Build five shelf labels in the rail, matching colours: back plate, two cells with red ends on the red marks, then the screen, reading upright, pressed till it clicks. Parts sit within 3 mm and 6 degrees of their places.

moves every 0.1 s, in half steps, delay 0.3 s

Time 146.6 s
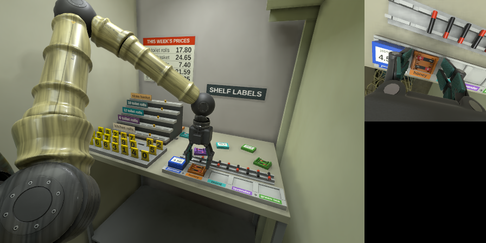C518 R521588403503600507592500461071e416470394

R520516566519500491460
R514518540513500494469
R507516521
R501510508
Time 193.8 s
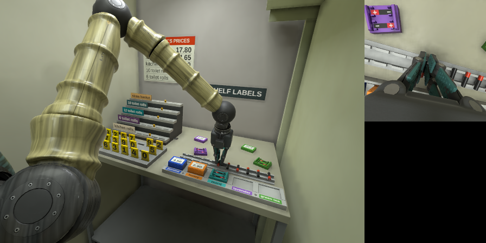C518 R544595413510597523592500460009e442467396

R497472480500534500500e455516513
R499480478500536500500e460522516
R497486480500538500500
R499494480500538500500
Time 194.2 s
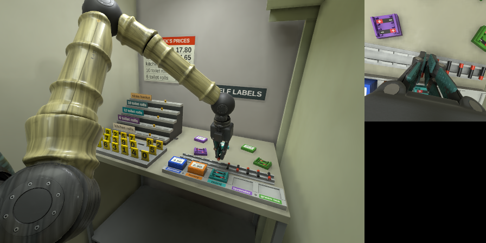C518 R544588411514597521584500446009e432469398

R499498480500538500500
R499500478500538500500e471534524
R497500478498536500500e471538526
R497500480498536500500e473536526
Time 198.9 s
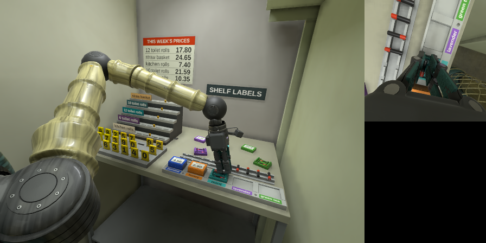C518 R542590388524597490461500408014e415503420

R509492517500462500500
R509494517500462500500
R509496519500464500500
R509498517500464500500e518464481
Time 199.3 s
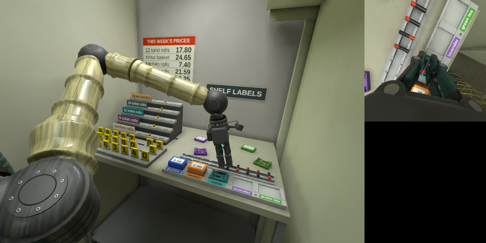C518 R544587391526597495482500402023e416497416

R509500517500462500500e520466483
R509500517500462500500e523462480
R509500517500462500500e525462478
R509498517502464500500e527462476
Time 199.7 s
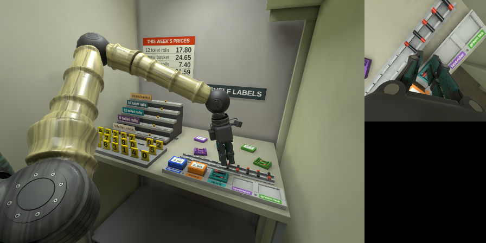C518 R546586395526597502510499400022e420489412

R509498517502464500500e529462476
R509500517500462500500e531464475
R509500517500462500500e531466475
R509498517500464500500e533466475
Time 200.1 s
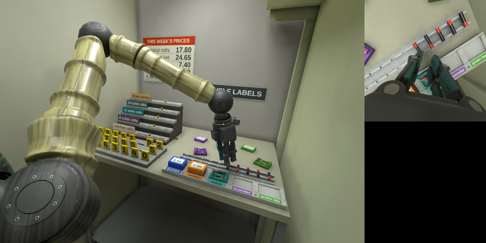C518 R548586399524597510540500408022e426481407

R507498517500464500500e535466477
R507500517500462500500e535468477
R509500517500462500500e537472476
R509500517502464500500e537474476
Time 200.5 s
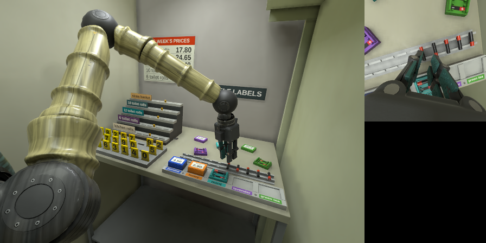C518 R550586403521597515561499421022e433473402

R506504515502466500500
R506510515500468500500
R506516513500472500500
R505520509500478500500
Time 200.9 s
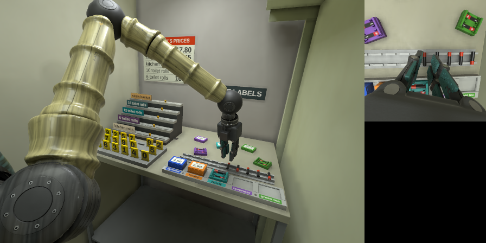C518 R552586407516597520580500441022e441468397

R503514504500486500500
R501508504500490500500
R498504502
Re501504504
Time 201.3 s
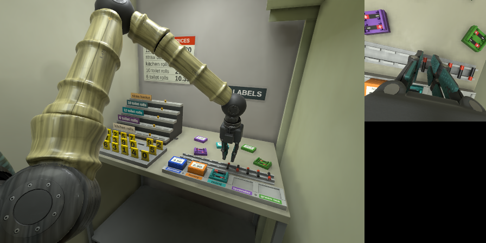C518 R553590409511597523590499457022e448466395

hold
hold
hold
R502516500
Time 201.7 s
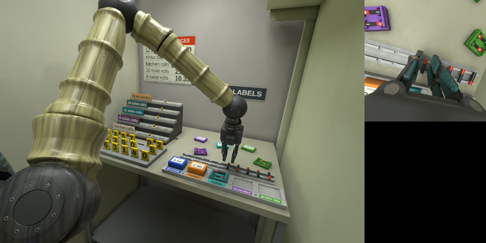C518 R553591409511597523592499460022e449466395

R506530499
R506530499
R502520500e511506506
R496508501e503506506
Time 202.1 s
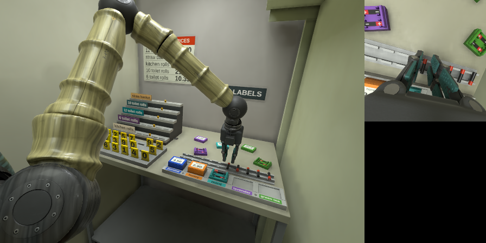C518 R553593409511597523592500460022e451466395

R498502500e500502502
Re502500500
R500500498500500500478
hold
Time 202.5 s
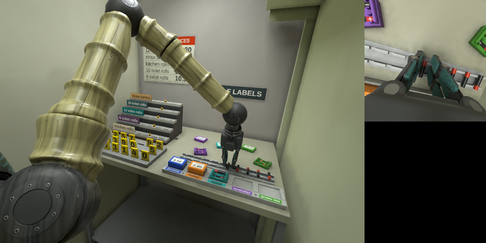C518 R554597410511597523592499460022e453467396

hold
hold
R500498500
R500484500
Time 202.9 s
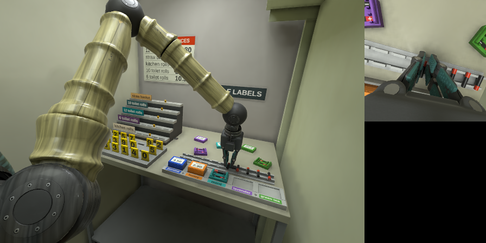C518 R554597409511597523592500460009e453467396

R498470498
R495462493500508500500e469496496
R492462489500518500500e458502504
R492466485500528500500e451508509
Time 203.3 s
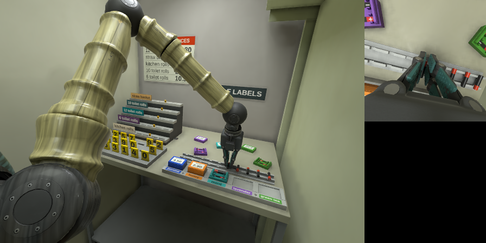C518 R554595410511597523592499460009e451466395

R489472479500534500500e447514514
R488480475500538500500e450518517
R487486478500538500500e452522519
R489494477500538500500e457526522
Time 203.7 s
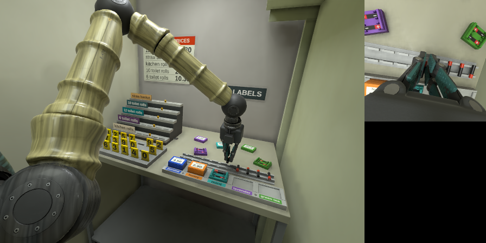C518 R552587406515597521582500443009e442468397

R489498477500538500500e461528524
R489498477500536500500e463530524
R487500478500536500500e463532524
R487500478498538500500
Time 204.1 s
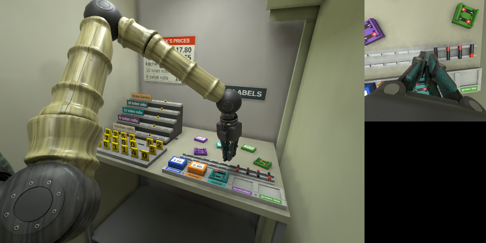C518 R550585402520597517566500425009e432473401

R489498477498538500500
R488500475500536500500
R488500475500536500500e471536524
R489500477500538500500
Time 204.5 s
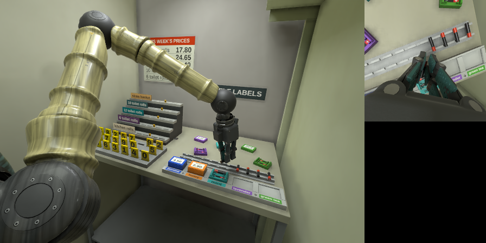C518 R547585396524597510539499408009e425480406

R487500480498538500500
R486500476500538500500
R488500475500536500500e477538522
R489500477500536500500e479542523
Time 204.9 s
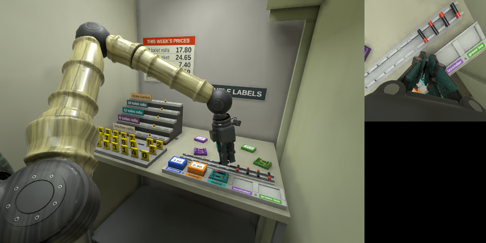C518 R545585392526597504515500401009e419487411

R489502479498536500500e483542523
R489506477500536500500e487538520
R489512477500534500500e493536519
R490518483500528500500e497532519
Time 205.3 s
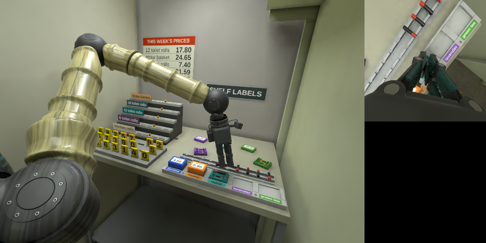C518 R542586387526597495484499401009e415495415

R492520487500522500500e498528516
R495516491500514500500
R497510492500508500500
hold
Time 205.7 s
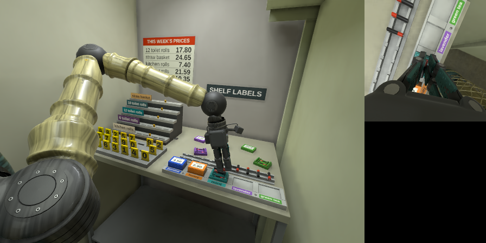C518 R540589383524596490464500407009e414502419

hold
R500500500
hold
hold
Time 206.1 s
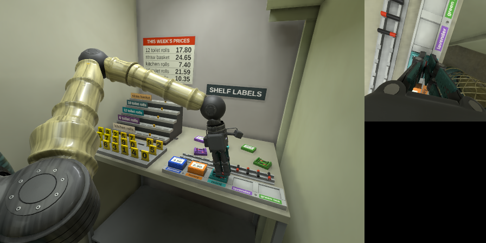C518 R540591382524596489460500408009e414504420

hold
R498508500
R500516502
R500518502
R500518500500502500500
R498516498
R500518500
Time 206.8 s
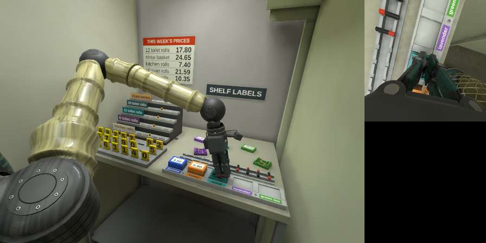C518 R540593382524596489460500408009e415504420

hold
R500518500
Re499516508
hold
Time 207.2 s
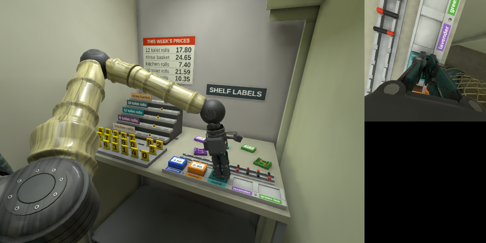C518 R540594382524597489460500409009e416504420

hold
R500510500
R500504500498500500510
R500502500500500500505
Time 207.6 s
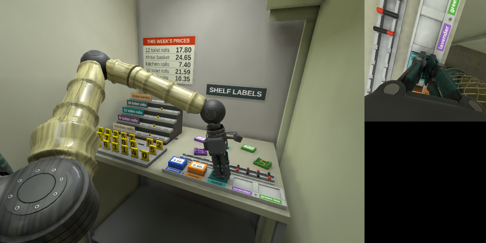C518 R540594382524597490460500408009e415505421

hold
R500502500500500498500
R500498500
R500486500
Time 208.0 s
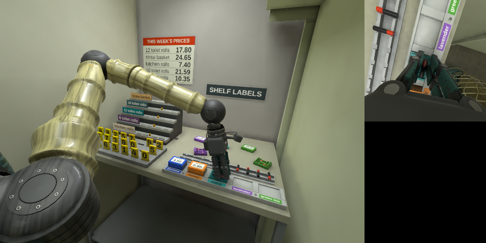C518 R540594382523597490460500408014e415505420

R501472504
R503464524500496502500e495494495
R511468547503494504500e502494498
R519482576503492508500e512496502
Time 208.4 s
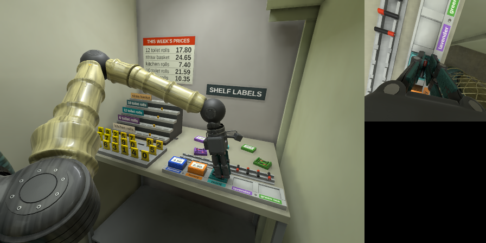C518 R540591383524596489460500408014e414504420

R524492596503490510540e523498505
R525500603503488510540e527500506
R525502603503486510540e531500508
R525502603503486510536e536500509
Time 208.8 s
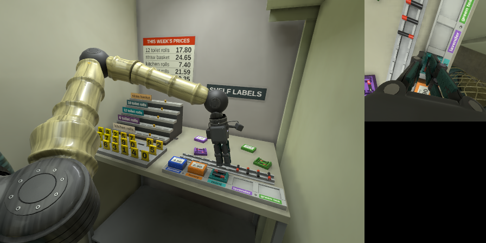C518 R544587400519598492466499406020e416503420

R525502605505488509500e540502510
R525502605505488509500e544504510
R525502605503488510500e548504509
R525502603503488510500e552506511
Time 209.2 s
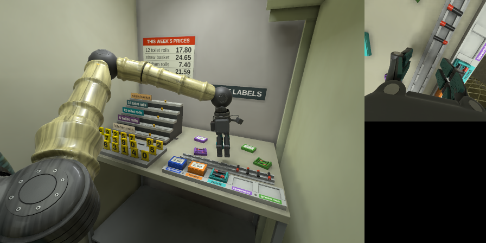C518 R549587420513599495474499403066e424504422

R525502603503488510500e554508510
R524504600503488510500e556510510
R521510590505488509500e554514510
R517520572505490507500
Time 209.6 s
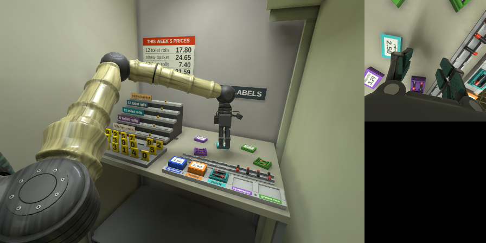C518 R555588445505600497484498401066e435506425

R514526553503494504500
R507522531502496502500
R502516516
R501508504
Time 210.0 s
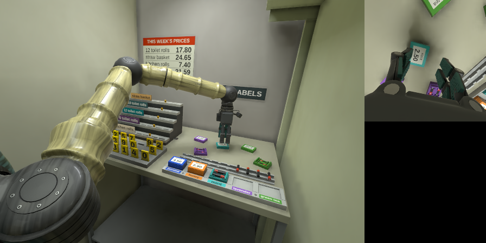C518 R559592459501600498490499401066e445510427

hold
R500500500
hold
hold
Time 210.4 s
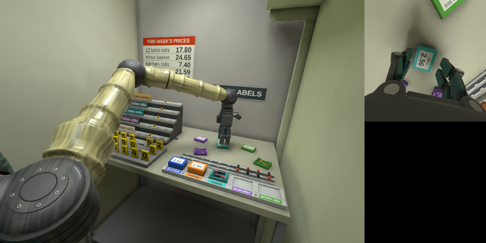C518 R559594461501600499491499400066e446511427

hold
R498510500500498500500
R498522502
R498528502
R498526500e503514506
R498518498e501514506
